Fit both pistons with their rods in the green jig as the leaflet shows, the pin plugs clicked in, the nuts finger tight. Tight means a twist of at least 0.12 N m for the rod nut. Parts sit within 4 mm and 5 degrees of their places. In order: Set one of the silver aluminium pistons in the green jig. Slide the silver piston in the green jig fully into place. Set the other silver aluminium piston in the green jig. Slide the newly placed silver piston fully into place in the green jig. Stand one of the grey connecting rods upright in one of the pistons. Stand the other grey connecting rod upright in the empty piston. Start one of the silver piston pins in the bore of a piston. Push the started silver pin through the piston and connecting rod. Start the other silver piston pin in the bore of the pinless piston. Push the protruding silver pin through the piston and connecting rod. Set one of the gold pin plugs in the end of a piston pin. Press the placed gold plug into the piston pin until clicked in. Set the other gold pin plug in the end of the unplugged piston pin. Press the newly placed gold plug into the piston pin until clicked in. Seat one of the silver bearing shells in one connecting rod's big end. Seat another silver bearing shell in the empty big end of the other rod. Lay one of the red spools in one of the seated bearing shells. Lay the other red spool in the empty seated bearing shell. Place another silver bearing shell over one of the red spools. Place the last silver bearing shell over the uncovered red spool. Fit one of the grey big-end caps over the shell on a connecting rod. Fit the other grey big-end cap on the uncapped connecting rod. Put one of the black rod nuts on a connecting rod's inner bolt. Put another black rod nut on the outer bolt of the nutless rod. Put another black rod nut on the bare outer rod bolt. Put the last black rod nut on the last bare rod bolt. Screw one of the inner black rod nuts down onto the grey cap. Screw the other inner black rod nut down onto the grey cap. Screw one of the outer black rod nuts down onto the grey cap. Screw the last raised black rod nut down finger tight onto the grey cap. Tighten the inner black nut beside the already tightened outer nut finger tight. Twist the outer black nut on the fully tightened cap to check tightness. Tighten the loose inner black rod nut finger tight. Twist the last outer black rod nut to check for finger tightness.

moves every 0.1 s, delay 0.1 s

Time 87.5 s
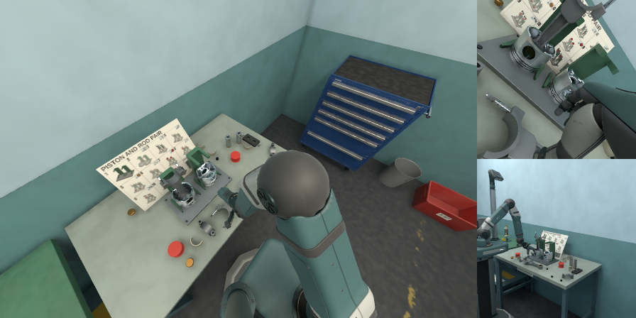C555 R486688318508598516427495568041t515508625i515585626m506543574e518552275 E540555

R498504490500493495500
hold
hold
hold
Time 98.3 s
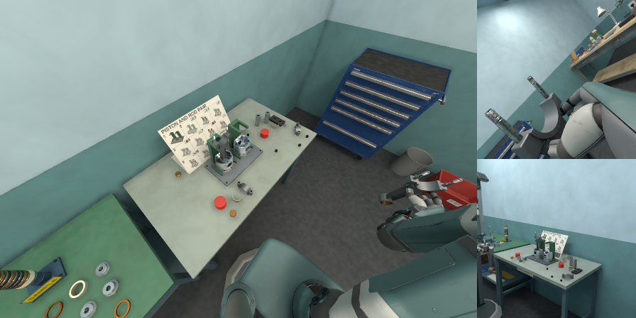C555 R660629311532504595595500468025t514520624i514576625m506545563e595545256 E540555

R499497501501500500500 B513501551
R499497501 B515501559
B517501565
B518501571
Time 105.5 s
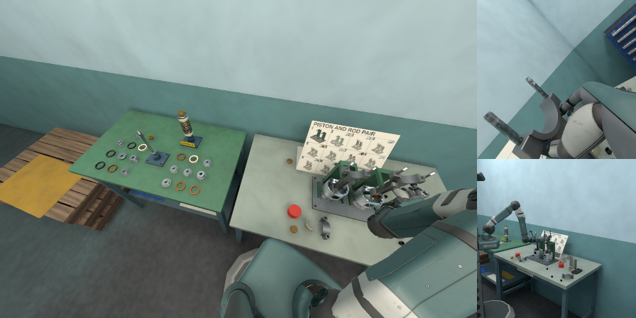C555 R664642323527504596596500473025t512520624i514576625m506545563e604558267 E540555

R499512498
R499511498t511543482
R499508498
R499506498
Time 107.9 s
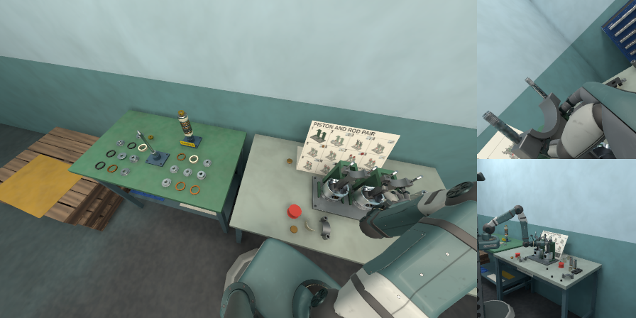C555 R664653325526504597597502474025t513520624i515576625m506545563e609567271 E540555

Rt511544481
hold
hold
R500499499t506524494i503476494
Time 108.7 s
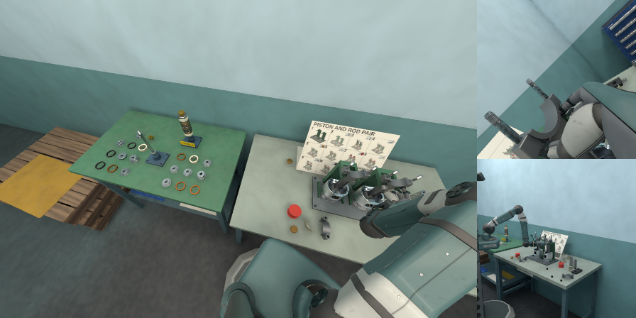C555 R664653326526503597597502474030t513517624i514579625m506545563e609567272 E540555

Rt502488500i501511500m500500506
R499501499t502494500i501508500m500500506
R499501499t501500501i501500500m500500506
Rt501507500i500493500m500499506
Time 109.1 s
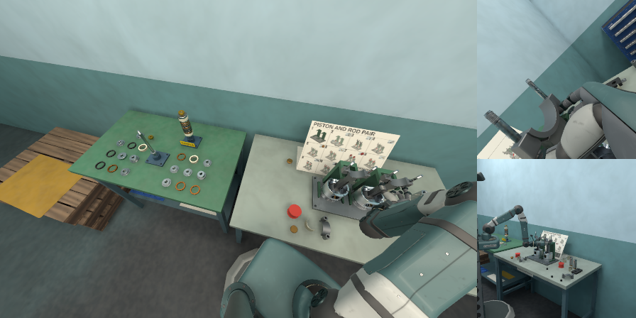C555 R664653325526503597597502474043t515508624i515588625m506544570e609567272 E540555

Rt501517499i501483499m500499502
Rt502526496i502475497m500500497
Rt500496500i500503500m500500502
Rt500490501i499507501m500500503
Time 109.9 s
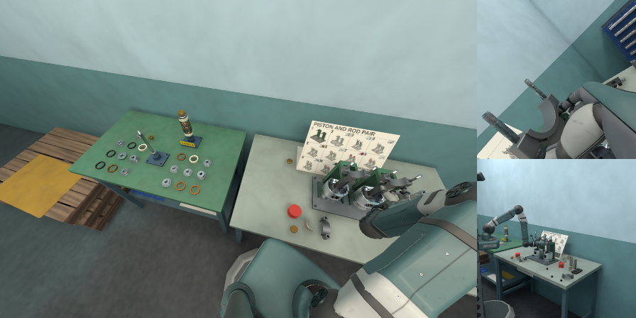C555 R664653325526503597597502474040t515509624i515585626m506543574e609567272 E540555

Ri500499500
Rt500501500
R500500500
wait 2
R498500494500501500500
R496500486500502500500
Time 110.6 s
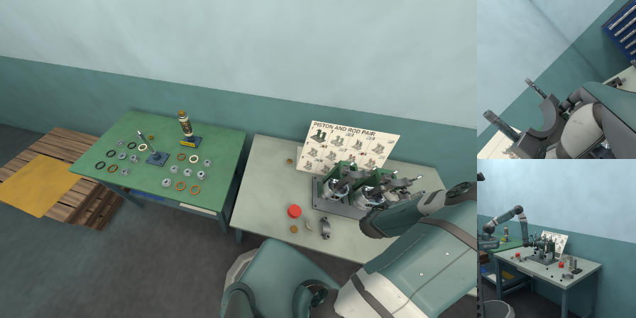C555 R664653325526503597597502474039t515510624i515584626m506543574e610567272 E540555

R493499474499503499500
R492500468495504498500
R498503473482504492500
R505507482470502486500
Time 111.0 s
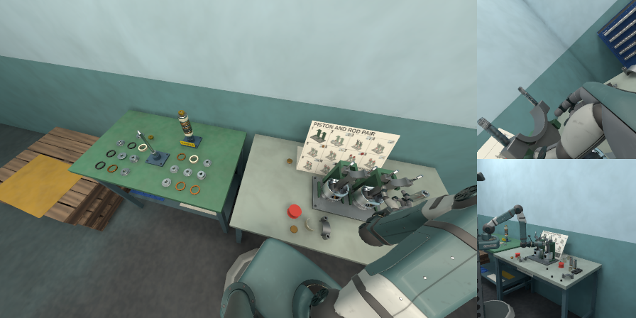C555 R662654315531508595595498469039t515510624i515584626m506543574e611565267 E540555

R509510490465500484500
R509510495467498485500
R507507497475498489500
R504504498483498492500
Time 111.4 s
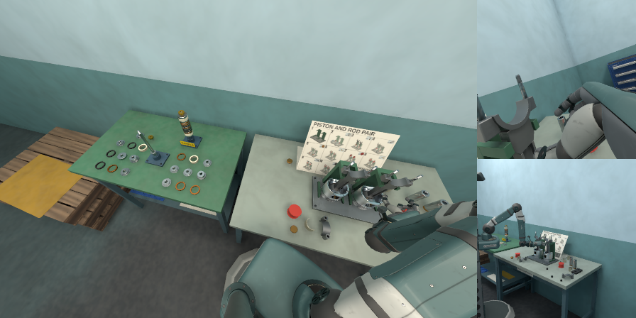C555 R665659310536543583591466478039t515510624i515584626m506543574e610561264 E540555

R502502499491499496500
R501501500
hold
hold
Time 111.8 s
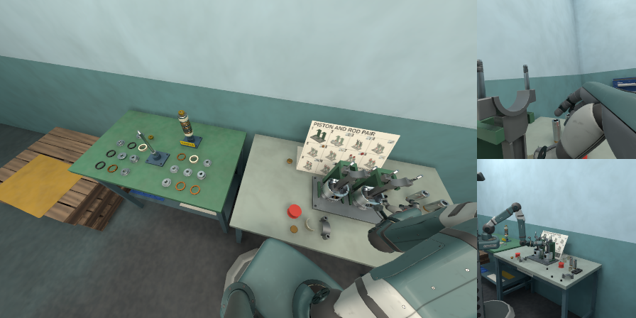C555 R666660310537550578590459484039t515510624i515584626m506543574e610561264 E540555

Ri500501500m500500501
Rt500495501i501506501m499501512
Rt500487500i503515500m498510531
Rt500481499i505518499m498539546
Rt500483498i505515498m499559538
Rm500545519
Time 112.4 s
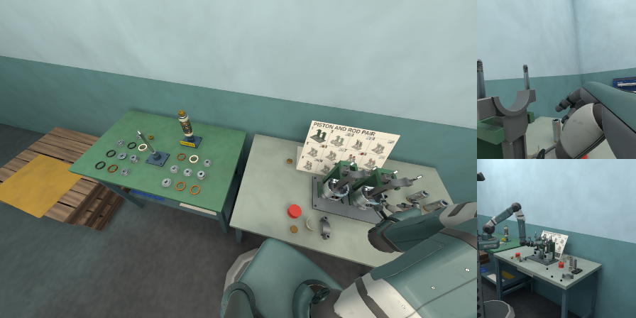C555 R666660310537550579590459484073t515495625i519601626m504564616e610561264 E540555

Rm500526502
Rm500512499
hold
R503500500498500499500t500511501i500488500m500487500
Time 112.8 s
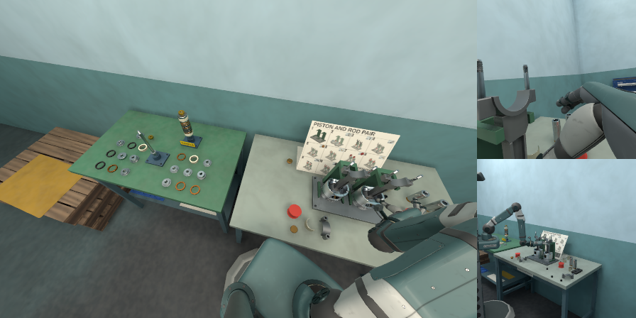C555 R666660310537550579590459484096t515488623i521604625m504604625e610561264 E540555

R509501502493499496500i500488501m500487500
R519501504485498493500t500514501i500488500m500488500
R529502506476497489500t500512500i500489500m500488500
R539503509468496485500t500512500i500489500m500488500
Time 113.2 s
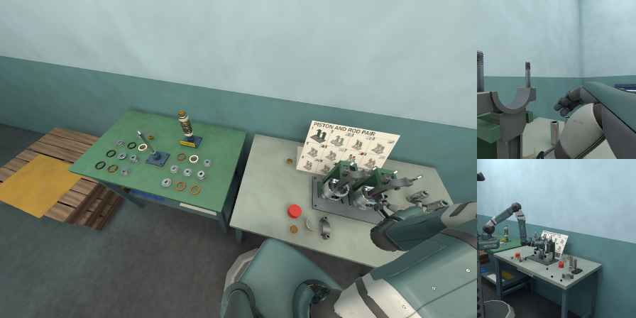C555 R672661311540558571587451491075t515501625i521591626m504591625e610560262 E540555

R548505511462494481500t500507500i500495500m500494500
R552508513458492480500t500512500i500494500m500497500
R554511513456490480500t500503500m500497500
R554514513456489480500t500503500m500497500
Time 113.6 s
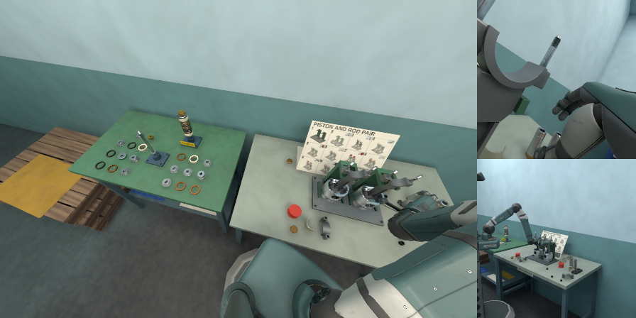C555 R691664315552576538570436531053t515514625i521581626m504582625e613564263 E540555

R554519514455488481500t501515498i500489499m500493499
R554523516455486482500t500501500i501500500m500499500
R554526518456485483500t500497500i500502500m500501500
R551526520459484486500
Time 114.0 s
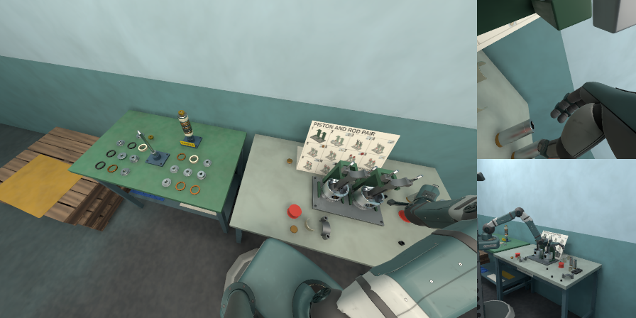C555 R714672319569572501545456578041t516520624i521575625m504577625e620579267 E540555

R545525523464485490500t500496500i500502500
R534519523472487494500
R523514518480490497500
R513508512489494498500
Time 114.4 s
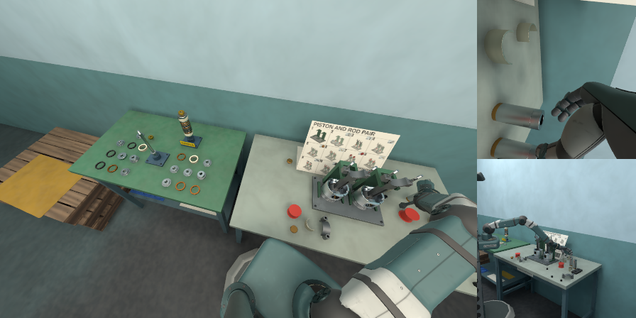C555 R732681327579559484524493597050t515514624i521579626m504579625e625597270 E540555

R505503506496497499500
R501501502499499500500
hold
hold
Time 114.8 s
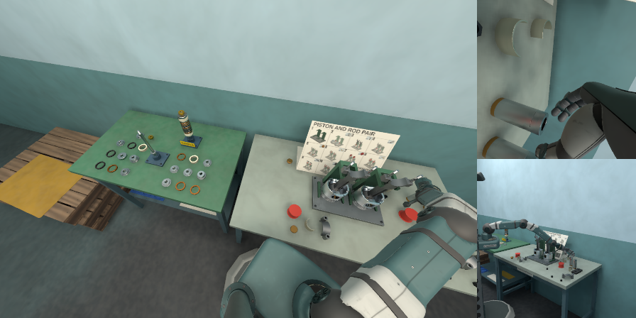C555 R734682329580558483520500598050t515514624i521579626m504579625e625600271 E540555

R499508501
R498516501
R498524501
R498526501
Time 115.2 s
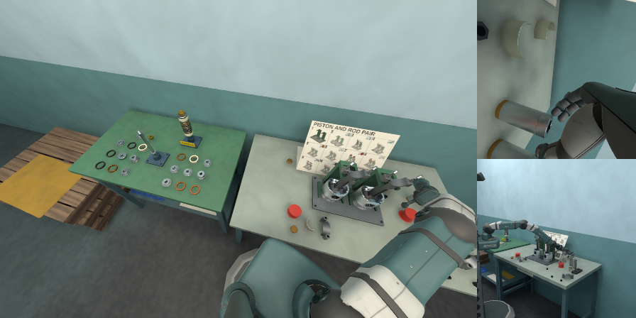C555 R734686329580558483520500598050t515514624i521579626m504579625e626605271 E540555

R499525500
R499520500
R500511500
hold
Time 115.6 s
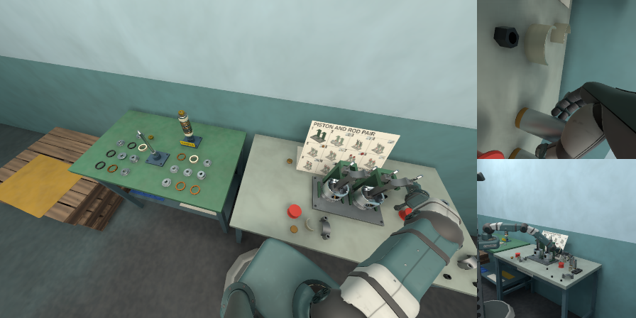C555 R733696329580558484520500598050t515514624i521579626m504579625e626612272 E540555

R500500501
Rt500506500i500495500m500495500
R500500500
Ri500495500m500495500
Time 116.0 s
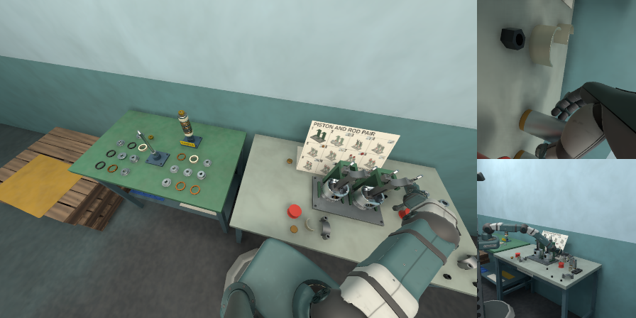C555 R733696329580558484520500598045t515517624i521577626m504577625e626612272 E540555

Rt500504500i500494500m500495500
Rt500504500i500494500m500495500
Rt500504500i500494500m500495500
Rt500504500i500499500m500495500
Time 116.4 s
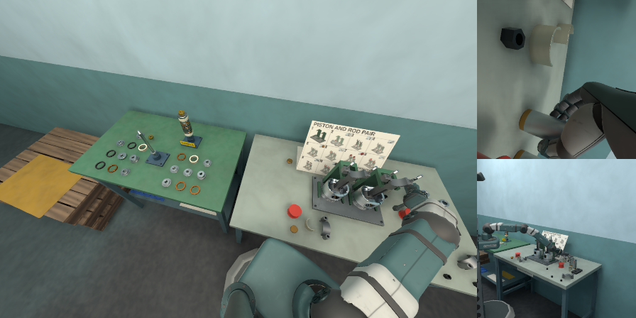C555 R733696329580558484520500598034t515522624i521571626m504571625e626612272 E540555

Rt500499500m500495500
Rt500503499i500495499m500499500
Rt501513497i500489497m500497498
Rt501522495i499484496m500495498
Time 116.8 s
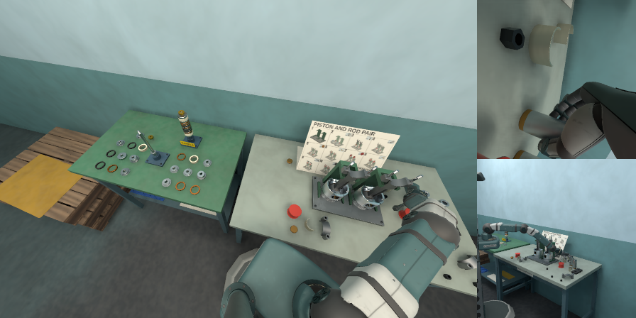C555 R733696329580558484520500598031t515523624i521569626m504568625e626612272 E540555

Rt502524493i499483495m500493497
Rt502524493
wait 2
R500491500
R499480499501500500500
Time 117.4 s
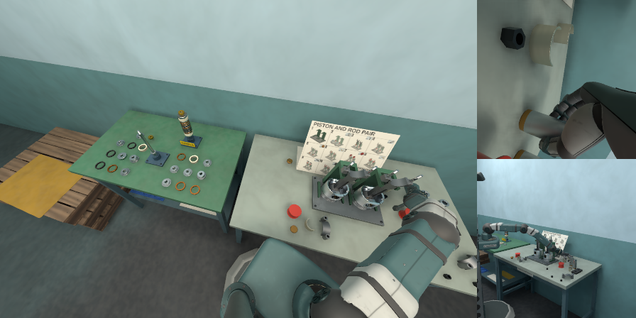C555 R733696329580558484520500598029t515524624i521568625m504567625e626611272 E540555

R494466494504503503500
R486459486508506507500
R475463474514513513500
R464473464520519519500
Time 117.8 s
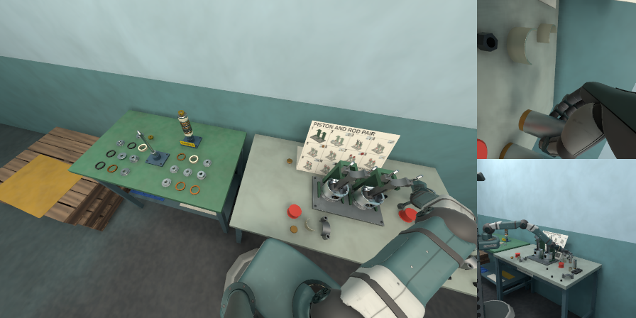C555 R729684326575564484526494596029t516524624i521568625m504567624e624592269 E540555

R456482461525523524500
R452486462528527525500
R450491464530529526500
R448496465530531526500
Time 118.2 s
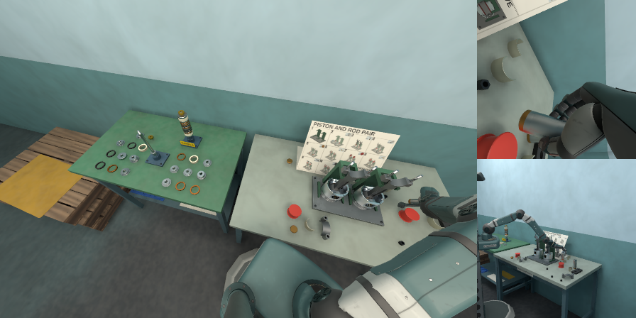C555 R710678311546588492560476576029t516524624i521568625m504567624e618570262 E540555

R446501467530532526500
R445505468530534526500
R445510470529535525500
R444514472529535524500
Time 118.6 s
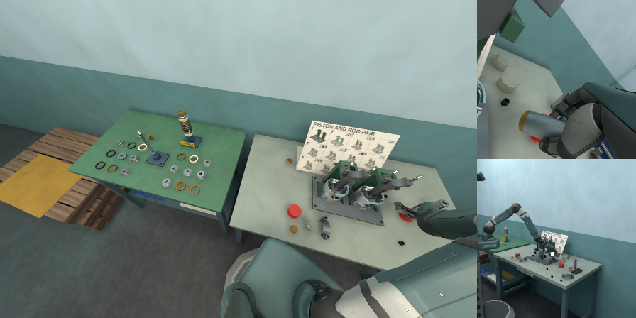C555 R687679300514597519593480530029t515524624i521568625m504567624e612559256 E540555

R444516478527534523500
R445517485526533522500
R454517498521526519500
R466516509515518515500
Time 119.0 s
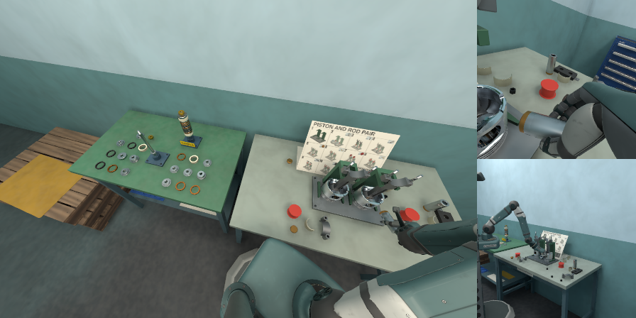C555 R665686293502586551598509482029t514524624i521568625m504567624e610557257 E540555

R483514516508508509500
R496511517
R502506511501499500500
hold
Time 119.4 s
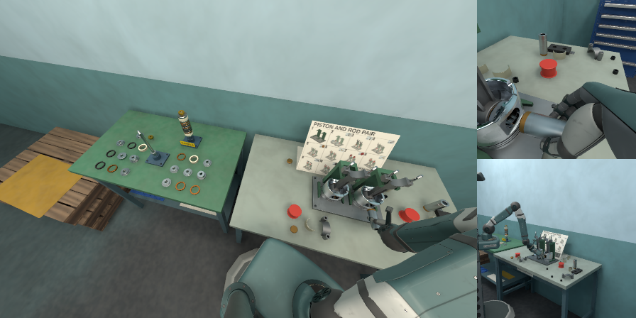C555 R659691299499580560594522473029t514524624i521568625m504568624e611560261 E540555

hold
R499498500
hold
Rt505523493i499483495
R500499502502501500500
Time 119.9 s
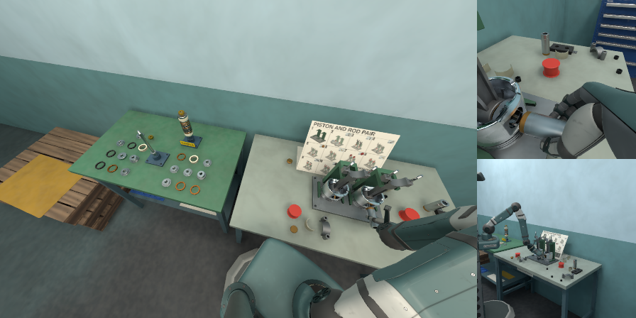C555 R659692300499580560594521474029t514524624i521568625m504568624e611560261 E540555

R499499505504502499500
R500499508505502498500
R501499509505502498500
R502499510504502500500
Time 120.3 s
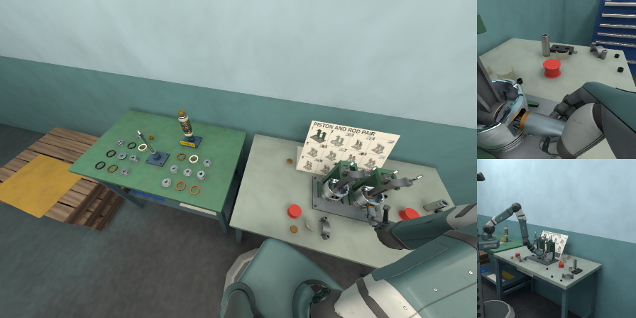C555 R659691302501577564594521473029t515524624i521568625m504567624e611562263 E540555

R502499511
R502499511501500502500
R503499511
R503499510501500502500
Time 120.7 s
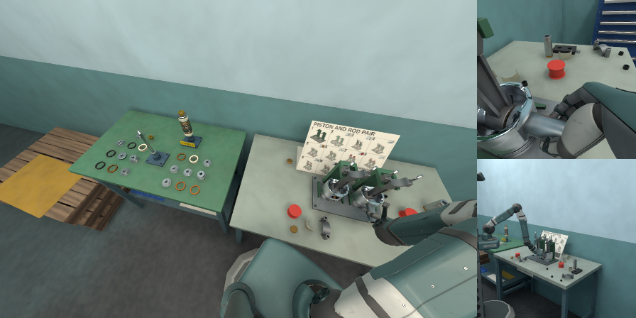C555 R660692307501575566593523472029t515524624i521568625m504567624e611563265 E540555

R503499509
R502498507
R501498504500500501500
hold
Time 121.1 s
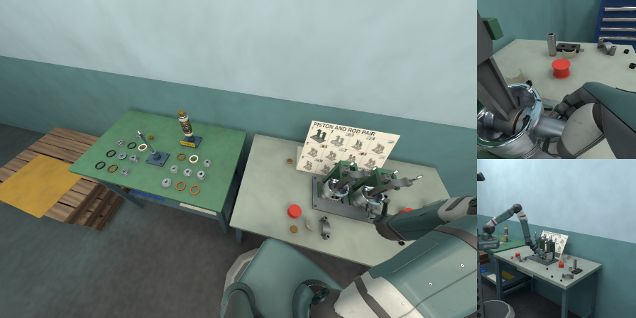C555 R661692310500574567593525472029t515524624i521568625m504567624e610563266 E540555

hold
hold
R499500500t502512497i500491498m500497499
Rt501500500i500499500m500499500
Rt500498500i500502500m500502500
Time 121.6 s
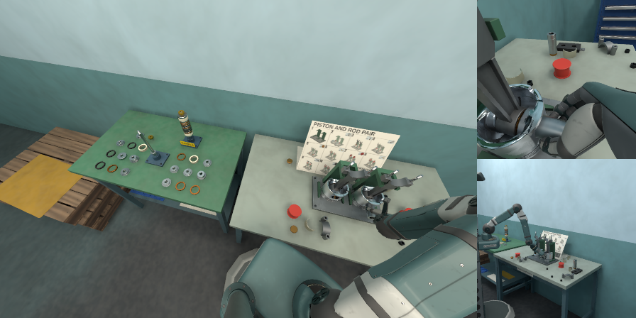C555 R661692310499574567593526472029t515524624i521569626m504568625e610564266 E540555

Rt500496500i500504500m500504500
Rt500493500i500507500m500508500
Ri500507500m501508500
Rt501497500i500504500m501505500
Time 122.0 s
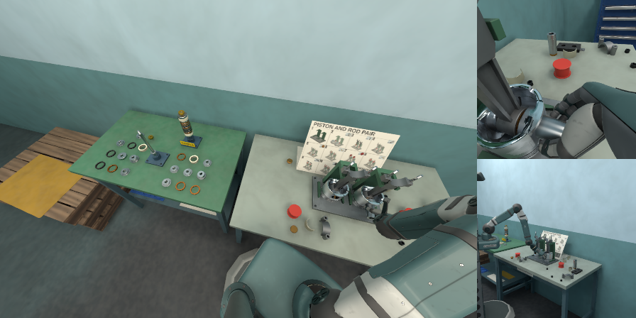C555 R661691310499574567593526472041t515518624i521575626m504574625e610563266 E540555

Ri500501500m500501500
hold
hold
R498500493500501500500
R496500484500502500500
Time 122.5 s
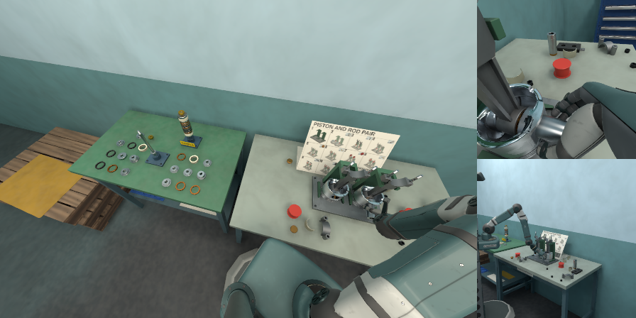C555 R661692309500574567593526472045t515517624i521577626m504576625e610563265 E540555

R493500474500504500500
R492500469501505500500t500506500i500493499m500495500
R492500472503506498500t500512500i500487499m500489500
R493501479507508497500t500512500i500488500m500489500
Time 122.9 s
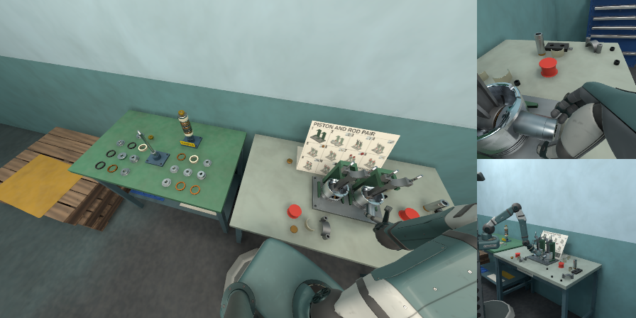C555 R658691299505573568591525466035t515522624i521571625m504572625e612562261 E540555

R495502487514511494500t500511500i500489500m500489500
R496503491520513491500t500510500i500490500m500489500
R497504493524513489500t500505500i500495500m500496500
R497504494525512490500t500503500i500496500m500495500
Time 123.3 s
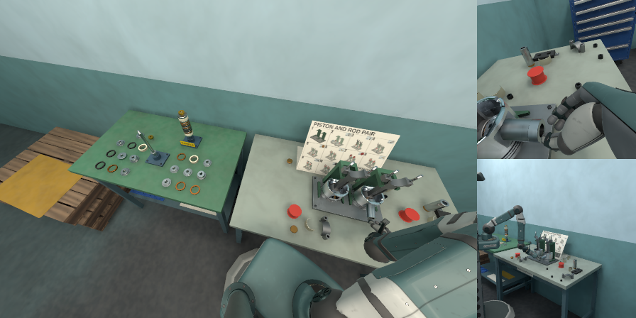C555 R657692295524553581587525458010t515534624i521558625m504559625e618571263 E540555

R498504496521509492500t500502499i500498499m500499499
R498503497515505494500t501513496i500491497m501495498
Rt500505499i500497499m500499500
R500500499503501499500t501511496i500493498m500496499
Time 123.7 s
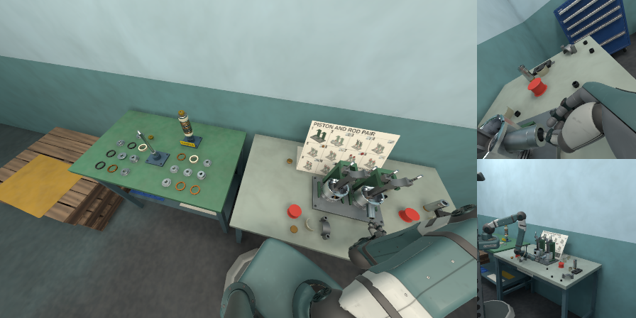C555 R656692294535532588586527456000t516541622i521553624m504556624e623583266 E540555

Rt499498502i500500502m500498502
Rt499499502m500497501
Ri500498501m500497501
Rt500503501i500497500m500496500
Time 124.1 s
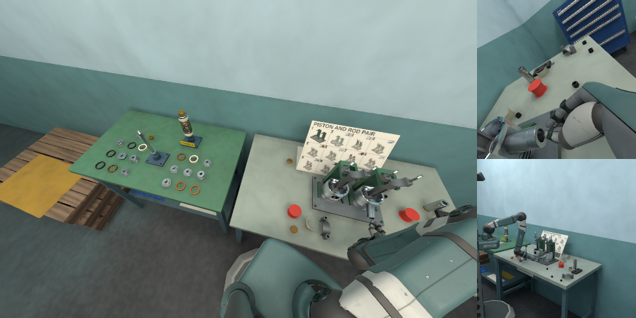C555 R657692294536531588585527456000t515540624i521553626m504553625e623583266 E540555

Rt501512496i499491497m500496498
Rt503526488i498481491m501491495
Rt503527487i498481491m501491495
Rt503520491i499485493m500494497
R500500501t502511495i499491496m500497499
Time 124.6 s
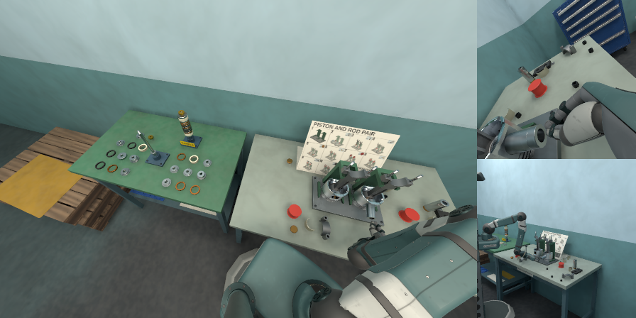C555 R657692294536531588585527456000t514545623i522550625m505549624e623583266 E540555

R502500507500499500500t501503498i501496498m499500500
R504500513500498500500t502500499i503498500m500501501
R506500518500497500500t501500499
R506500520500497500500
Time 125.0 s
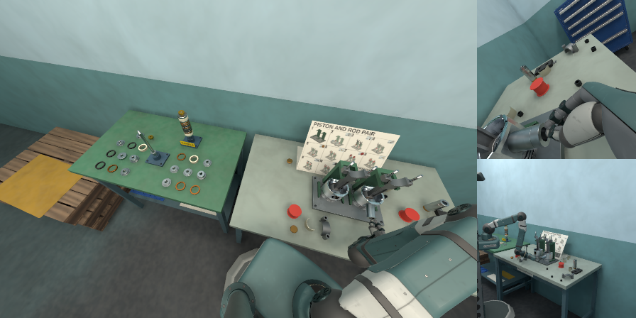C555 R658692297534531589586527457000t514542623i522552626m504550625e622583267 E540555

R507500522500496500500i500498499
R507501524499496500500
R506500522499496500500
R506500521500497500500m500499500
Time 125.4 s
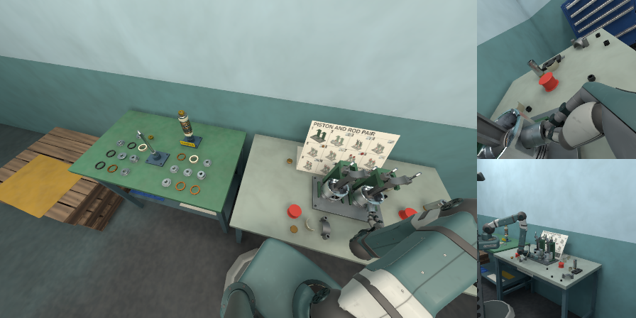C555 R660692306530532590588527462000t514541623i522549625m504550625e620582271 E540555

R506500518500498500500t501508498i500497499m500498499
R505499516500498500500t503520492i499490495m501494497
R504500512500498500500t505530486i498483491m501491495
R503499508t505525488i497486492m501492495
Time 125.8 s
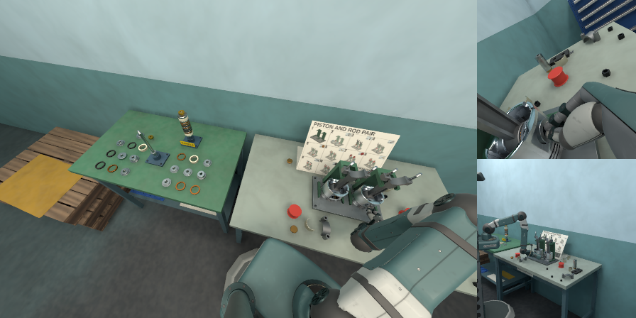C555 R662692312526532591589527465000t513543623i523546624m504549625e618582273 E540555

Rt506527487i497486492m501491495
R501500502t507528485i498482490m501489494
Rt508531482i498479488m501487493
R500500500
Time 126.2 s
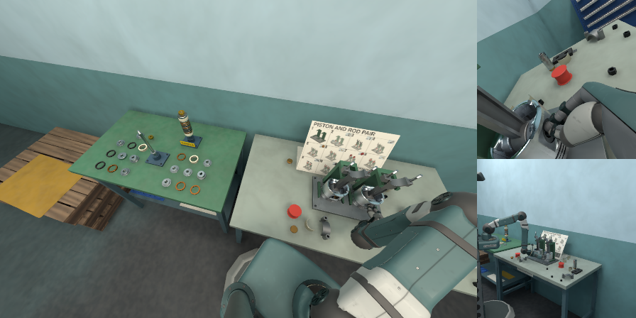C555 R663692314526531591590527465000t512547622i521547624m503550625e618582273 E540555

R499501499m502488493
R497501492500501500500t506523487i499484491m502490494
R496500482499502499500t505516492i499489495m501493497
R502498473492501495500t503509496i501494498m500495498
